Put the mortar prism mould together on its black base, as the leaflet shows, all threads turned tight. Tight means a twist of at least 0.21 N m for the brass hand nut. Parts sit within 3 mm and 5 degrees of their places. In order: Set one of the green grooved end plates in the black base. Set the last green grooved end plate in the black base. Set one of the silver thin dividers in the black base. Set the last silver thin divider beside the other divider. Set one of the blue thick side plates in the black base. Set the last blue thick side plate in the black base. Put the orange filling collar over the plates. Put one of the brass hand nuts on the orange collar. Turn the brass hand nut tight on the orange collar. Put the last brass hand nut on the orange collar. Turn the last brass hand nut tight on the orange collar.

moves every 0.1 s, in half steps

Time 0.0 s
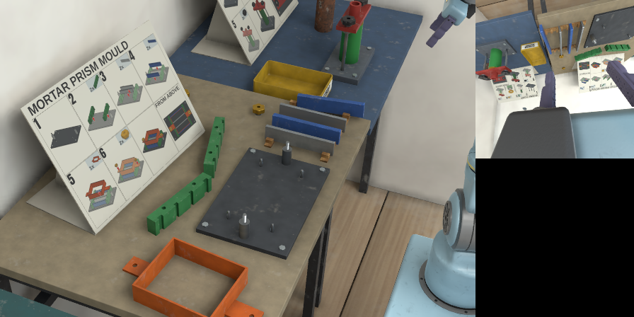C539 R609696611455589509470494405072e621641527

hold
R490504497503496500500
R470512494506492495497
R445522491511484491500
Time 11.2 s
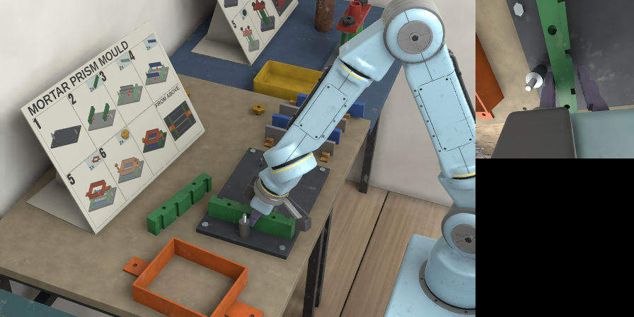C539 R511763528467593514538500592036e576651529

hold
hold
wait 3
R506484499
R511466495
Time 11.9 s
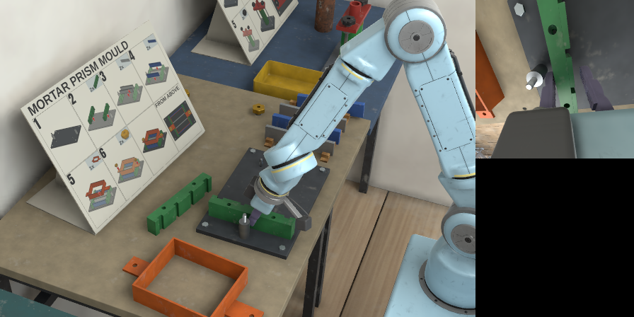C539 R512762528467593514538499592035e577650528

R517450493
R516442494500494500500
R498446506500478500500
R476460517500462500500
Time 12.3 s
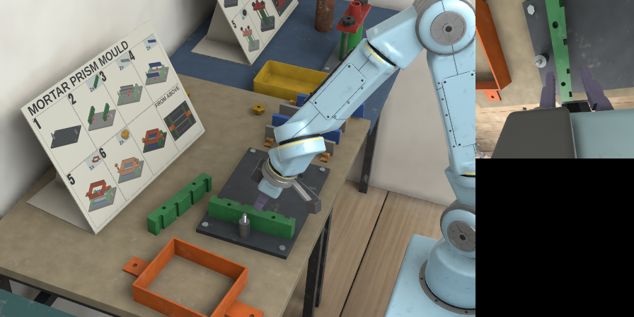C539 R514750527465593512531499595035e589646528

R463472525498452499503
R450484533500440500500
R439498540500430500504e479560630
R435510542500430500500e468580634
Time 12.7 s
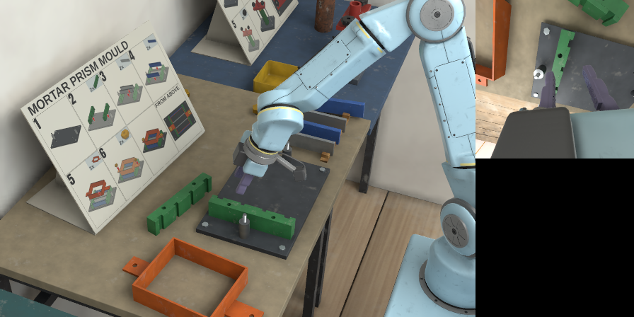C539 R505746533464593499495499600040e587653549

R435514542500434500500
R435518537500434500500
R436522538500432500500
R441524534500438500500
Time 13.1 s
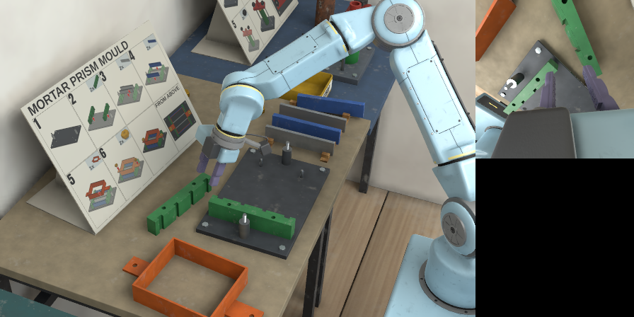C539 R489750543471594479440500580040e577674572

R453522525500452500503
R466520517500466500500
R480514508502482501500
R490510503502492501500
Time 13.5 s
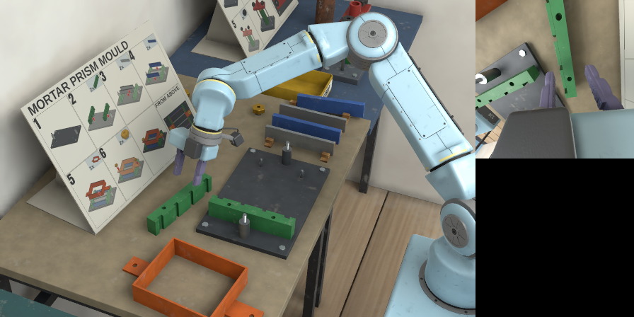C539 R482754547478594472422500562043e569685577

hold
R500502500
hold
R500500500
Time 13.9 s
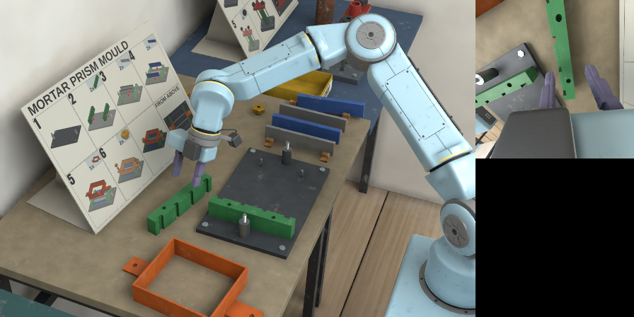C539 R481755547478594472420499560043e569686577

R498506499
R494524491
R489542485500500500497
R489544485
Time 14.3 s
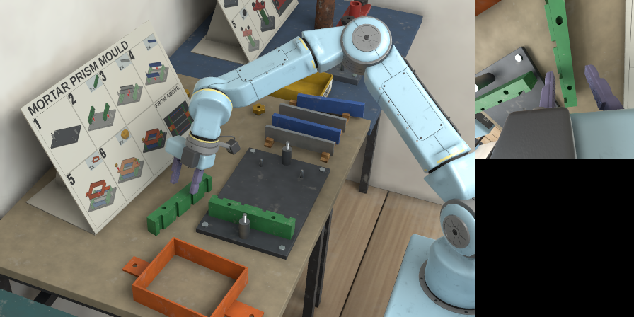C539 R479760546478594472420499560042e566688577

R491538489500500500496e482524504
R495526494
R496514495500500500493
R497506498
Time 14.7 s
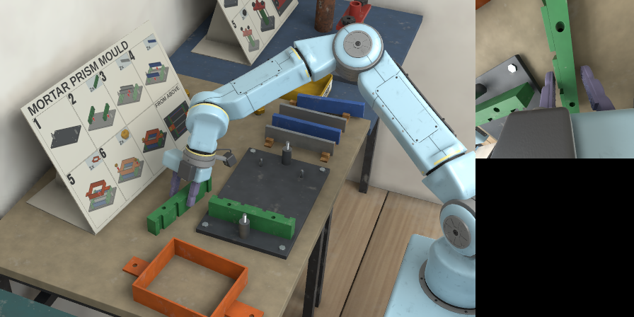C539 R478766544478594472420499560032e563692577

R496502502500500500481
hold
hold
R500500500
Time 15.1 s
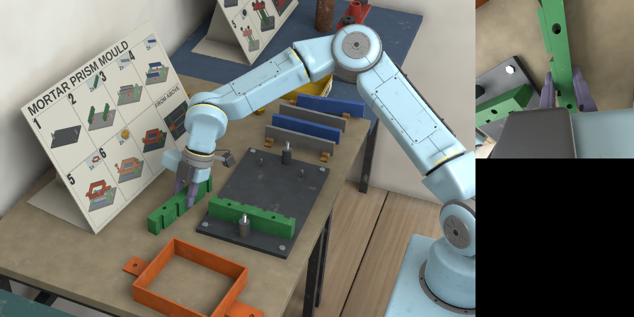C539 R477766544478594472420499560023e563692577

hold
hold
R500478500
R506456502500504500500
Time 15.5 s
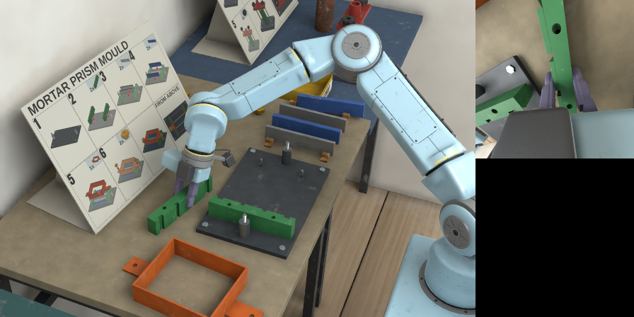C539 R478765544479594472420500560023e563692577

R528442515500522503500
R558440532500544503500
R581456545500558503500
R590472547500562503500e592424484
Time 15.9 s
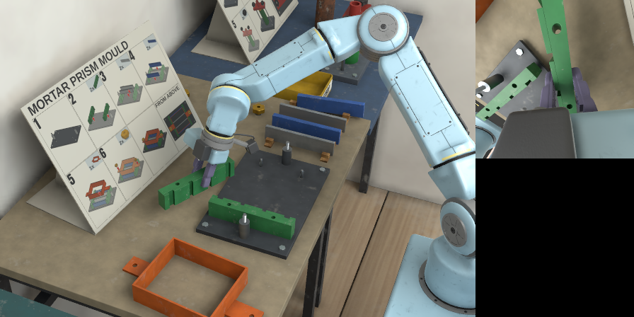C539 R488755550471594480442499581023e577677575

R591484548500562500500
R588484545500562500500
R589486544500562500500
R592490546500564500500
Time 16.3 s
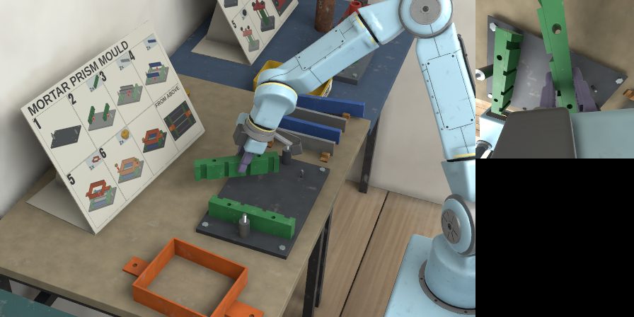C539 R508754560465594495487500599023e594662566

R590492547500562500500
R583496542503558500500
R566500532503544500500
R545502520500530500500
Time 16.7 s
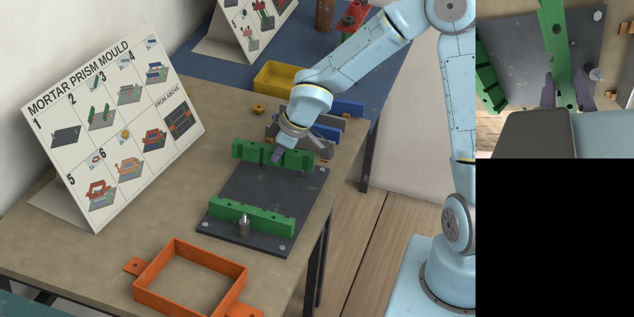C539 R524754569466594510526500596023e601651553

R525504513500518500500
R513504506
R506500502503502500500
hold
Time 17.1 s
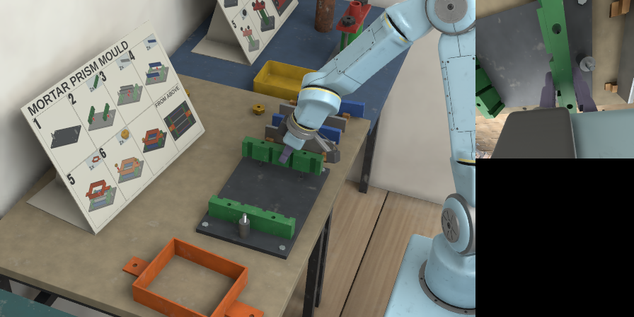C539 R529757571468594513538500593023e601651551

hold
hold
hold
R498496499
R498502499502502504500
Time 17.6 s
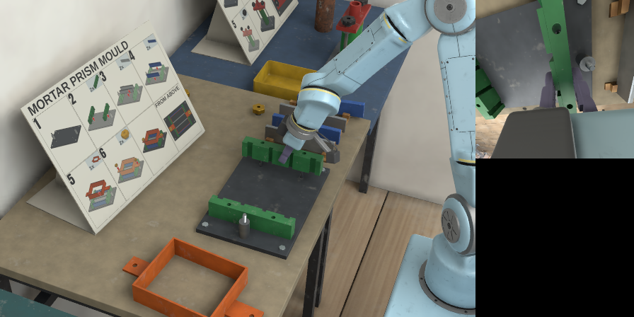C539 R529757571468594513538500593023e600651551

R500506497
R501504498502500501500
R502502501
R502504501
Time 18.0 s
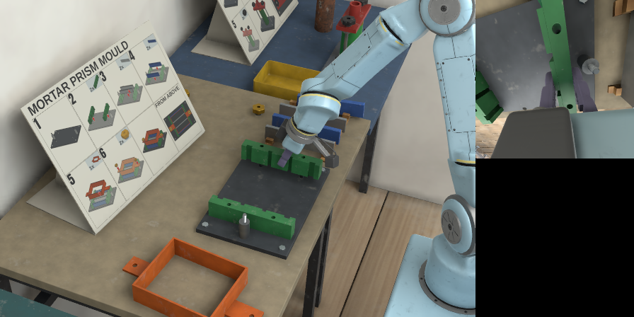C539 R529759571467593514538500592023e598651551

R501504498
R501504498
R501504498
R501506498
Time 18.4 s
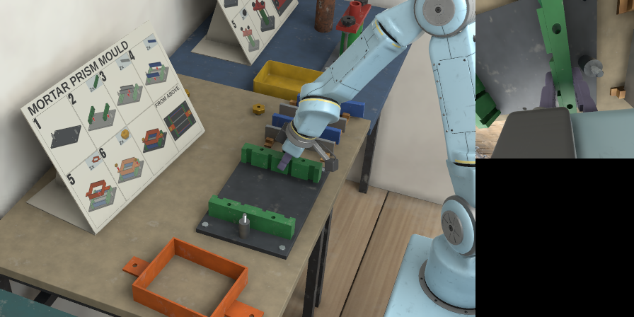C539 R529762571467593514538500592023e596652551

R501504498
R501504498
R501502498
hold
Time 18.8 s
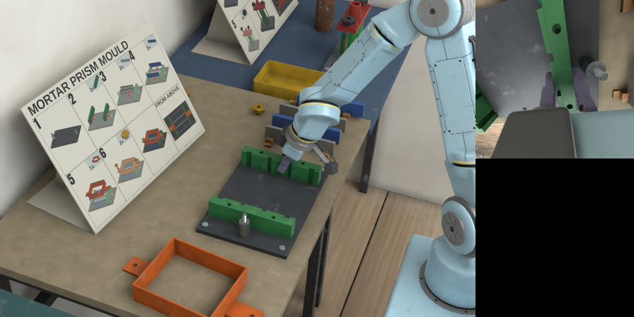C539 R529764571467593514538500592023e594652551

hold
R500502497500500500510
R500500497500500500504
hold
R500498500
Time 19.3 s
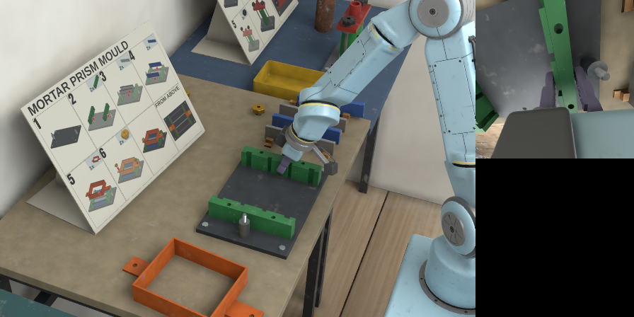C539 R529763571467593514538500592027e594652550

hold
R500500500
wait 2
R505484496
R512464494e540486492
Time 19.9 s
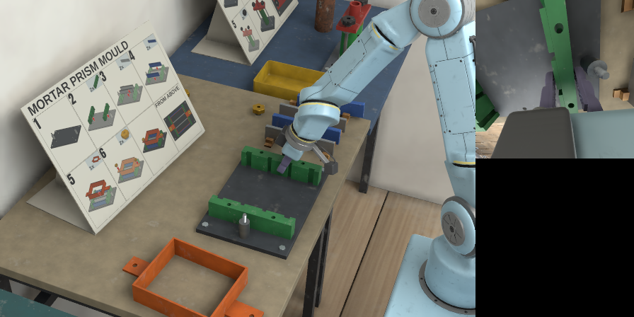C539 R529762570467593514538500592027e595651550

R520444492e560480484
R526438499e565478478
R537446531e563486488
R546466570498500499497
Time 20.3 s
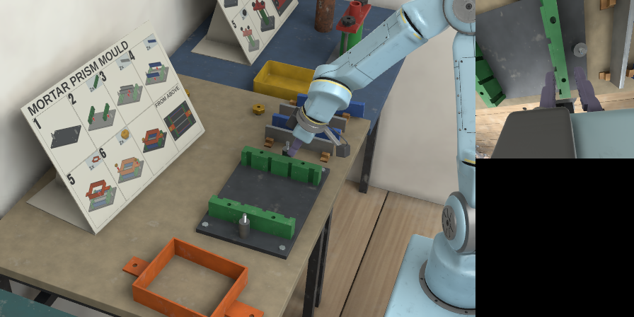C539 R535750572467593515538499592027e608647546

R550490595498500496500
R544508597498500496500
R531520584
R518522557500500497500
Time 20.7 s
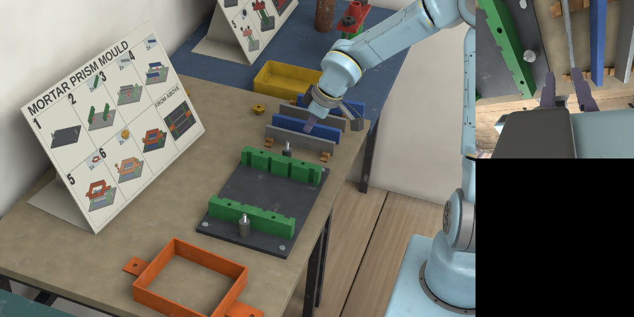C539 R544750590469594513538500592024e617652557

R508518530
R502512514
R499506504
hold
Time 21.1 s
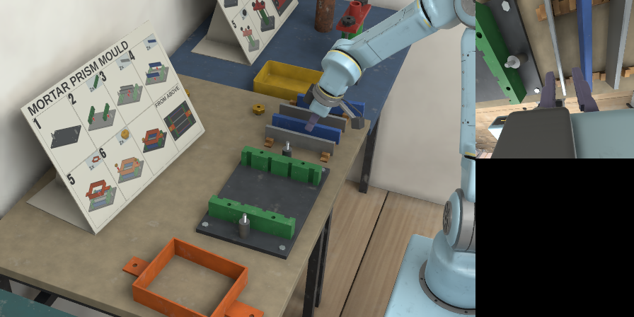C539 R545753596470595513538499592024e617654561

hold
hold
R493522503
R488544504
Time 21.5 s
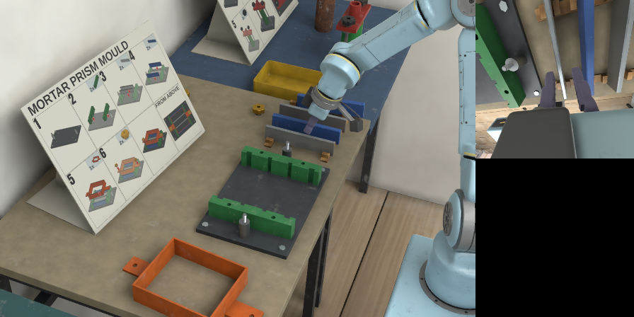C539 R544757596470595513538499592024e616655562

R484548506
R487540505500500500497
R490528503
R496516502500500500494
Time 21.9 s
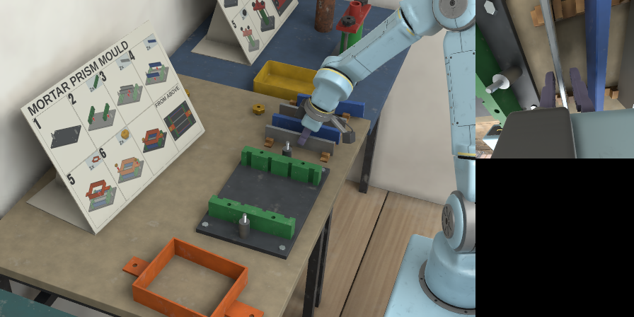C539 R542764597470595513538500592019e610659567

R500506503
R499504504500500500484
R500502503
R502500501
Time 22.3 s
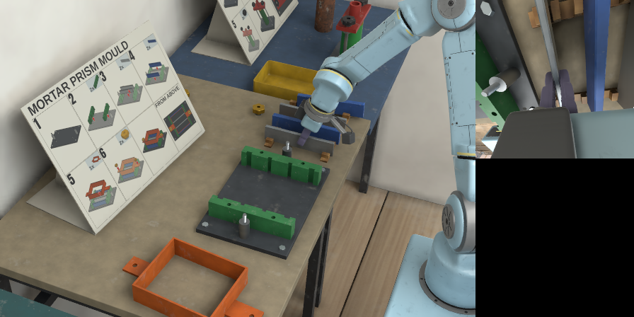C539 R542765598470595513538500592007e609659568

hold
hold
R502482501
R500462500e524490490
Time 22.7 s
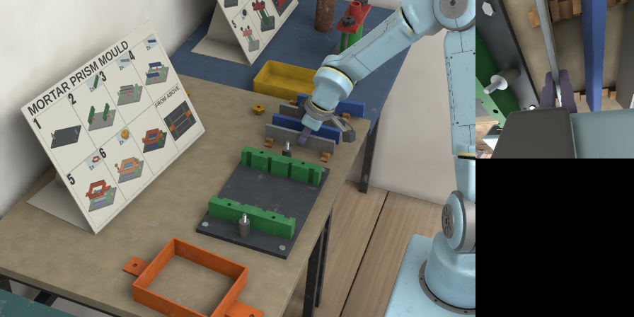C539 R542763598470595513538500592007e610659567

R497440498500502500500
R496426492500510500500
R488424472500528500500
R480434452500546500500
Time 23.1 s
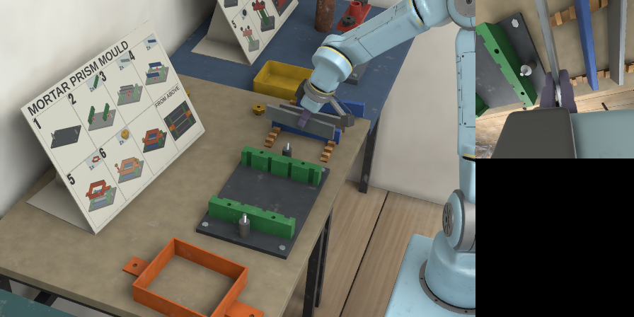C539 R540748594473595517552500585007e613652558

R475456438500556500500
R473472434500562500500
R473482431500564500500
R474486433501562498500e461488448
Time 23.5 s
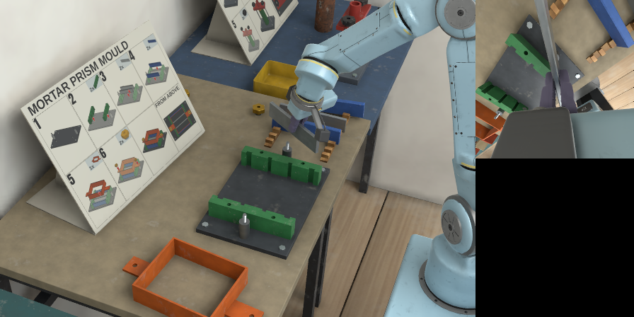C539 R535743581482595526582500557007e602645539

R476492434501562498500e466496466
R475496431500564500500
R473500427500564500500
R472504429500564500500
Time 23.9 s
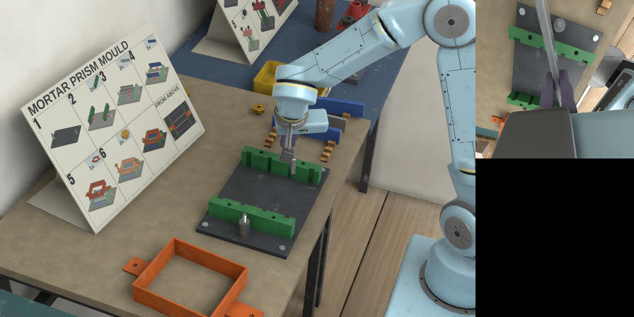C539 R529742563499595532600499505007e594645532

R475514431500562500500
R478520435500560500500
R483530448500546500500
R487538466500530500500
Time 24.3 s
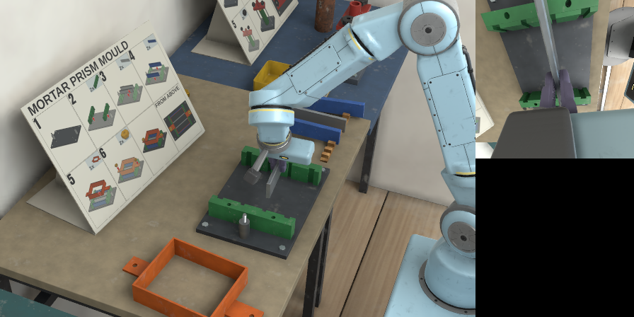C539 R525748551511595530594499466007e583648531

R494530484500516500500
R497518493
R500508497e496504509
hold
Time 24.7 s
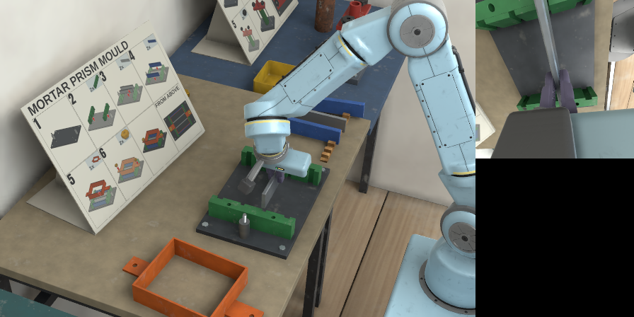C539 R524752549513595529593499462007e579650533

hold
hold
hold
R503500500502500501500
R503504500503500502500
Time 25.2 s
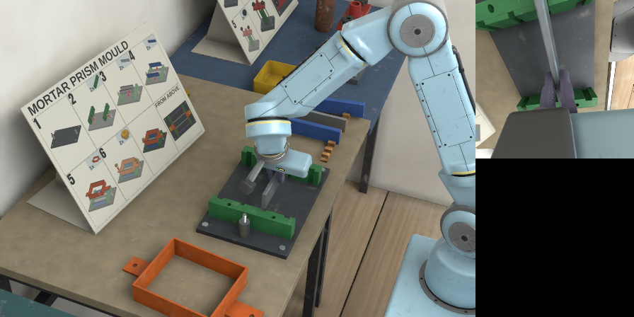C539 R525752550512595530592500462007e579650533

R503506500
R500508500
R500508500
R500510500
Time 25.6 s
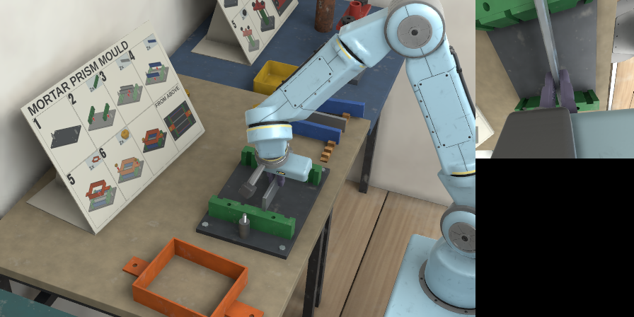C539 R525755550512595530593501462007e578651533

R501510498
R500508500
R500508500
R500510500
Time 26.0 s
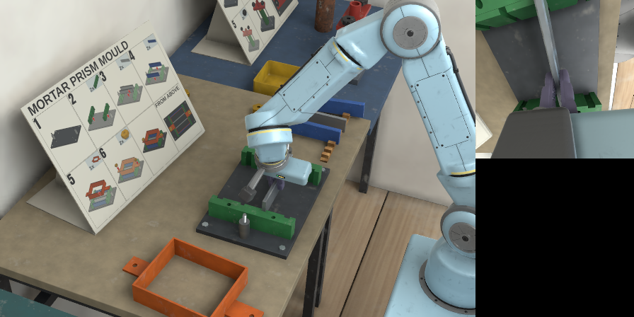C539 R525757550512595530593501462007e576652534

R501510498
R501508498
R500508500
R500508500
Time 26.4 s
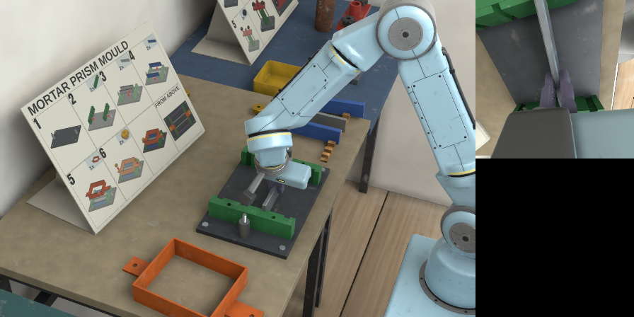C539 R525760550512595530593501462007e575653535

R501508498
R501510498
R500510500
R502508501
